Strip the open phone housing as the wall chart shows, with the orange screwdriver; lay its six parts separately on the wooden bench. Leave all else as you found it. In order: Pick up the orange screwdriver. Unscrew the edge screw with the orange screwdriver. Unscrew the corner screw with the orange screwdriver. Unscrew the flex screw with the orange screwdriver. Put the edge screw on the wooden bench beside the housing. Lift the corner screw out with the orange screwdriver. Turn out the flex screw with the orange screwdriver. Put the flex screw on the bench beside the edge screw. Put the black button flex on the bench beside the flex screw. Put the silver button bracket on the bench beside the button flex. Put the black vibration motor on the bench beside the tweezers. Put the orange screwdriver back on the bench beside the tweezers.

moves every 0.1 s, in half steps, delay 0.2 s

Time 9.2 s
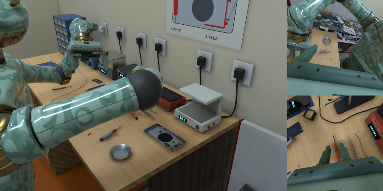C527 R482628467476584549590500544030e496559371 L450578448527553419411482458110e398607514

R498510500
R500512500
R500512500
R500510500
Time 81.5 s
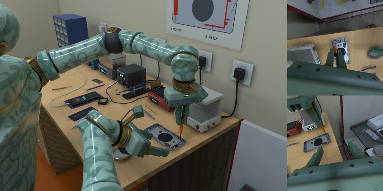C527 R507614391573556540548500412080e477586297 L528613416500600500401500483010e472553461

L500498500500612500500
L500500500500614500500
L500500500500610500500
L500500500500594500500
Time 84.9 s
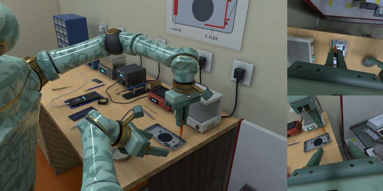C527 R507614391573556540548500412080e477586297 L528615416500600500420500440010e472555461

L500504500500388500500
L500504500500388500500
L500504500500386500500
L502506500500386500500
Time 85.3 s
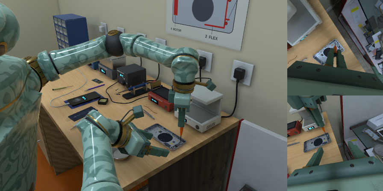C527 R507614391573556540548500412080e477586297 L528615416500600500489500401010e473557462

L502506500500386500500
L500504500500386500500
L500504500500388500500
L500502500500388500500
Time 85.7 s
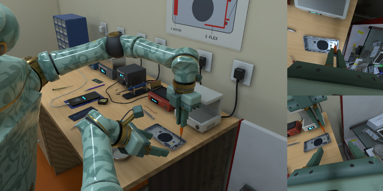C527 R507614391573556540548500412080e477586297 L528615416500600500565500424010e473558462

L500502500500388500500
L500502500500388500500
L500502500498386500500
L500502500498388500500
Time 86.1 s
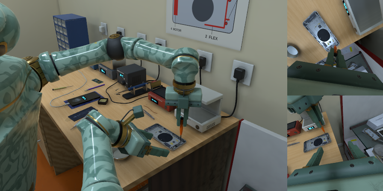C527 R507614391573556540548500412080e477586297 L528615416500600500600500495010e473560462

L500502500500398500500
L500502500500414500500
L500502500500442500500
L500502500498472500500
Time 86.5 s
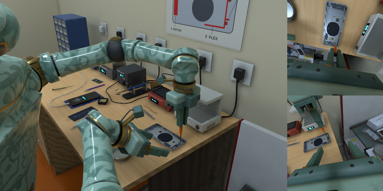C527 R507614391573556540548500412080e477586297 L528615416500600500574500568010e474563463

L500502500
hold
hold
hold
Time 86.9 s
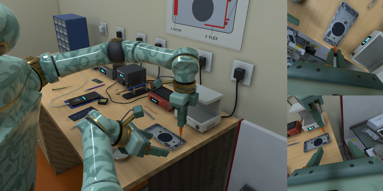C527 R507614391573556540548500412080e477586297 L528615416500600500553500585010e474564463

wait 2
L500498500
L500496500500508500500
L500494500500546500500
L498496498500588500500
L498498498500608500500
L498500498502612500500
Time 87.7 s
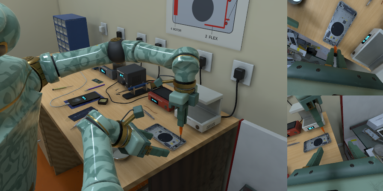C527 R507614391573556540548500412080e477586297 L528614416500600500563500578010e474563463

L500498500500614500500
L498498500500614500500
L498498500500612500500
L498496500500612498500
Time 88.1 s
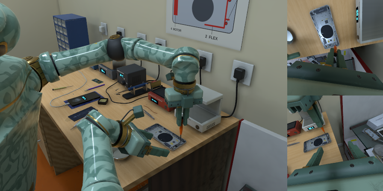C527 R507614391573556540548500412080e477586297 L528614416500600500600500508010e473560462

L498496498500612500500
L500498500500612500500
L500496500500614500500
L498496500500614500500
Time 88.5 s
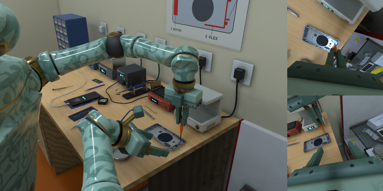C527 R507614391573556540548500412080e477586297 L528613416500600500575500434010e473558462

L498496500500614500500
L500498500500612500500
L500498500500614500500
L500498500500612500500
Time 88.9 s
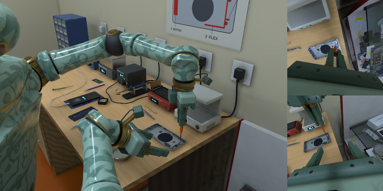C527 R507614391573556540548500412080e477586297 L528613416500600500502500400010e472556461

L500498500500614500500
L500498500500614500500
L500500500500614500500
L500498500498612500500
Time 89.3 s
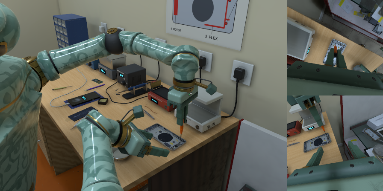C527 R507614391573556540548500412080e477586297 L528613416500600500429500430010e472554461

L502498500500614500500
L500498500500612500500
L500500500500612500500
L500500500500612500500
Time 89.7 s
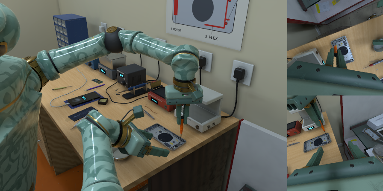C527 R507614391573556540548500412080e477586297 L528613416500600500400500505010e472553461

L500500500500614500500
L500500498500610500500
L500500500500594500500
L500498500502574500500
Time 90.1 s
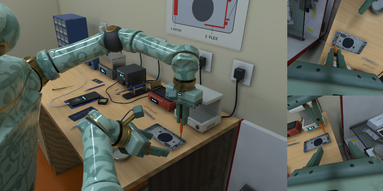C527 R507614391573556540548500412080e477586297 L528613416500600500435500576010e472552460

L500498500502542500500
hold
hold
hold
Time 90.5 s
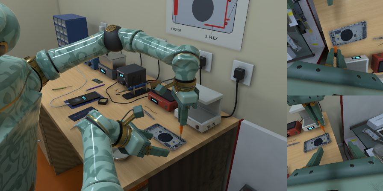C527 R507614391573556540548500412080e477586297 L529613416500600500483500599010e472551460

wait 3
L500500500
L500502500
L500504500500476500500
L498504502500432500500
L498502502500400500500
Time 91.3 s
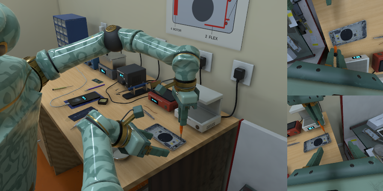C527 R507614391573556540548500412080e477586297 L529613416500600500483500599010e472551459

L498502502498388500500
L498504500498388500500
L498506500500388500500
L498506500500388500500
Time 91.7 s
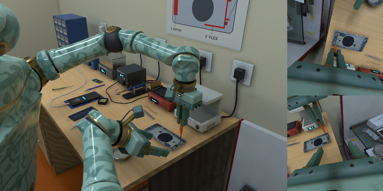C527 R507614391573556540548500412080e477586297 L528614416500600500429500571010e472553460

L498508500500388500500
L498506500500388500500
L498506500502386500500
L500506500502386500500
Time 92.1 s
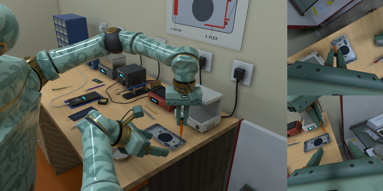C527 R507614391573556540548500412080e477586297 L528614416500600499400500497010e472554461

L500506500500388500500
L500506500500388500500
L500506500500386500500
L500506500502386500500
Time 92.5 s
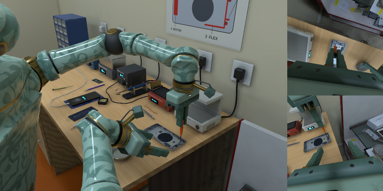C527 R507614391573556540548500412080e477586297 L528614416500600500434500425010e472555461

L500506500502386500500
L500504500500388500500
L500504500500388500500
L500506500500386502500
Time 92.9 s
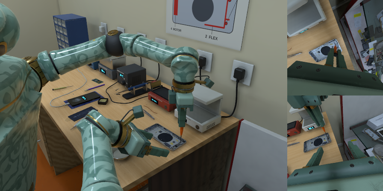C527 R507614391573556540548500412080e477586297 L528614415500600500510500400010e473557462

L500504500500386502500
L500504500500388502500
L500504502500386502500
L500504502500388502500
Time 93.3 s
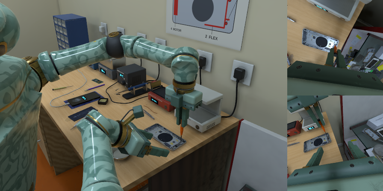C527 R507614391573556540548500412080e477586297 L528614415500600500579499439010e473558462

L500502502500388502500
L500502502500386502500
L500502500500386500500
L500502500500398500500
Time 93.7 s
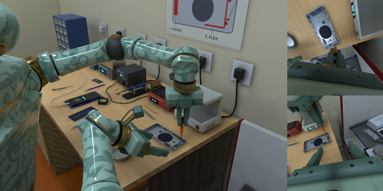C527 R507614391573556540548500412080e477586297 L529614415500600500599500516010e473560462

L500502502500416500500
L500502502500442502500
L498502500500472500500
L498504500500492500500
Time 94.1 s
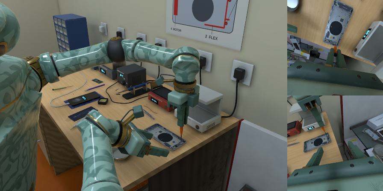C527 R507614391573556540548500412080e477586297 L529614415500600500563500577010e474563462

hold
L500502500
hold
hold
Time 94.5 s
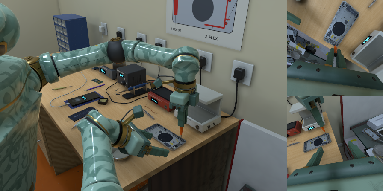C527 R507614391573556540548500412080e477586297 L529614416500600500552500585010e474563462

hold
L500496500
L498494500500510500500
L498496500500546500500
L498498500500588500500
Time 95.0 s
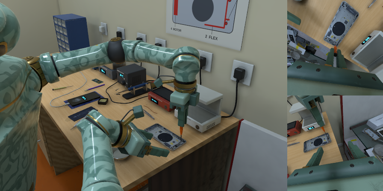C527 R507614391573556540548500412080e477586297 L529614415500600500553500585010e474563462

L500498498500610500500
L498500498500612500500
L498498500500612500500
L498498500500614500500
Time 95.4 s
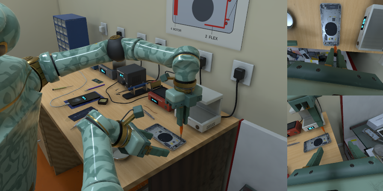C527 R507614391573556540548500412080e477586297 L529613415500600500592500538010e474561462

L498498500500612500500
L500498500500614498500
L498500500500612500500
L498500500500612500500
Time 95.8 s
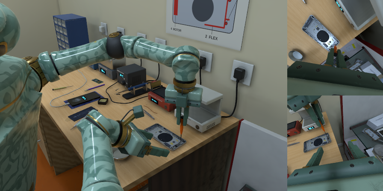C527 R507614391573556540548500412080e477586297 L528613415500600500591500459010e473559462

L498498500500614500500
L498498500500614500500
L500498500500614500500
L500498500500614500500
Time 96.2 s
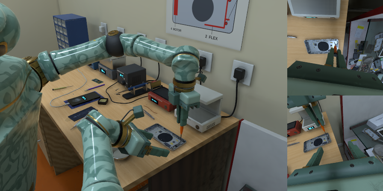C527 R507614391573556540548500412080e477586297 L528613415500600500532500405010e473557461

L500498502500614500500
L498498502500612500500
L498500500498612500500
L500500500500614500500
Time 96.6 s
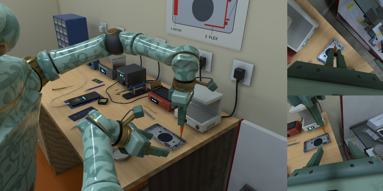C527 R507614391573556540548500412080e477586297 L528613416500600500453500412010e472555461

L500500502500614500500
L500498500500612500500
L500498500500612500500
L500498500500614500500
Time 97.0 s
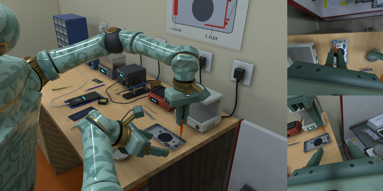C527 R507614391573556540548500412080e477586297 L528613416500600500403500474010e472553461

L500500500500614500500
L502500500500612500500
L502500500500612500500
L500498500500610500500
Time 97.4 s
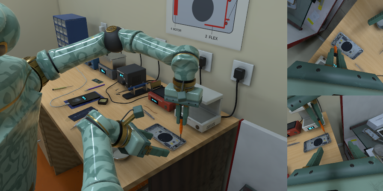C527 R507614391573556540548500412080e477586297 L528613416500600500415500553010e472552460

L500498500500594500500
L500498500500574500500
L500500498500542500500
hold
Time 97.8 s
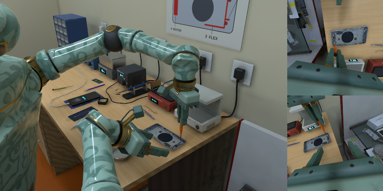C527 R507614391573556540548500412080e477586297 L529613416500600500472500596010e472552460

hold
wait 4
L498500502
hold
L498502502500476500500
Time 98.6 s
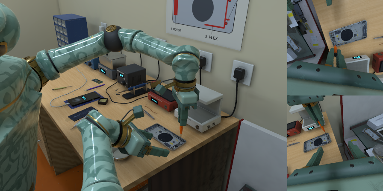C527 R507614391573556540548500412080e477586297 L529613415500600500484500599010e472552460

L498504502500434500500
L498504500500400500500
L500504500500388500500
L500504500500386500500
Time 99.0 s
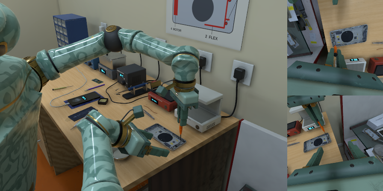C527 R507614391573556540548500412080e477586297 L528613416500600500463500593010e472552460

L498506500500388500500
L498506500500388500500
L498508500500388500500
L500506502500388500500
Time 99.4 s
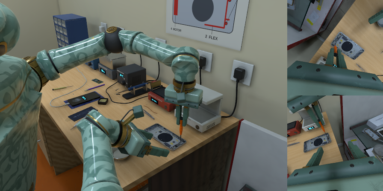C527 R507614391573556540548500412080e477586297 L528614416500600500407500537010e472553461

L500506502500386500500
L500506502500386500500
L500506500502388500500
L500506500502388500500
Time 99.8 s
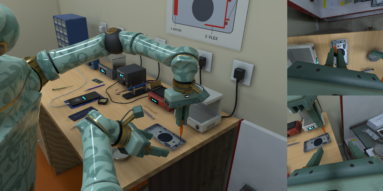C527 R507614391573556540548500412080e477586297 L528614416500600499409500458010e472554461

L500506502502386500500
L500506502500386500500
L500506502500388500500
L500506502502386502500
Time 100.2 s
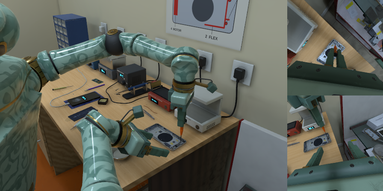C527 R507614391573556540548500412080e477586297 L528614415500600500469500405010e472556461

L500506502502386502500
L500504502502388502500
L500504502500388500500
L500504502500386500500
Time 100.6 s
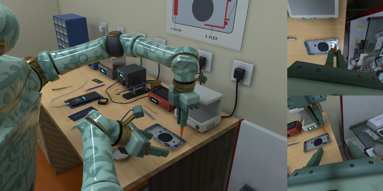C527 R507614391573556540548500412080e477586297 L528614415500600499548499412010e473557462

L500504502502386502500
L500504502502386502500
L500504500500388502500
L500502502500386500500
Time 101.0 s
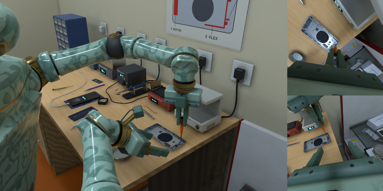C527 R507614391573556540548500412080e477586297 L528614415500600499597500476010e473559462

L500502502500386500500
L500502502500396500500
L500502500500416500500
L498502500500442500500
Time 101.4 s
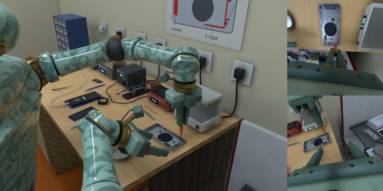C527 R507614391573556540548500412080e477586297 L528614416500600500584500554010e473562462

hold
L500502500500494502500
L500502500500500502500
hold
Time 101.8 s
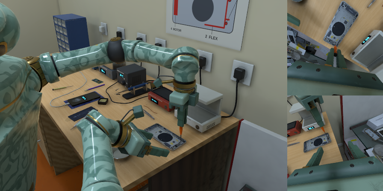C527 R507614391573556540548500412080e477586297 L528614416501600500553500585010e474563463

hold
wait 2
L500498500
L498494500500508500500
L498494500500546500500
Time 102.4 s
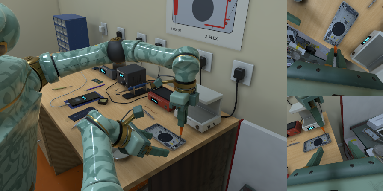C527 R507614391573556540548500412080e477586297 L529614416500600500553500585010e474563462

L498496500500588500500
L500500500500610500500
L500500498500614500500
L500498500500612500500
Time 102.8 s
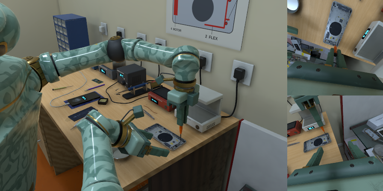C527 R507614391573556540548500412080e477586297 L528613416500600500576500565010e473561462

L498498500500612500500
L498500500500614500500
L498498500500612500500
L498498500500612500500
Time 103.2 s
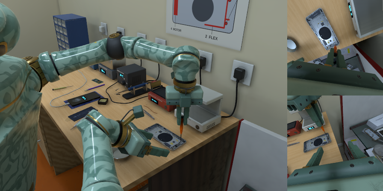C527 R507614391573556540548500412080e477586297 L528613416499600500599501488010e473559462

L498498500500614500500
L498500500500614500500
L498498500498612500500
L500498500498612500500
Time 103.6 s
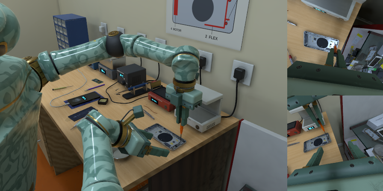C527 R507614391573556540548500412080e477586297 L528613416500600500559500420010e473557461

L500498502500614500500
L500500500500614498500
L500500500500614500500
L500498500500612500500
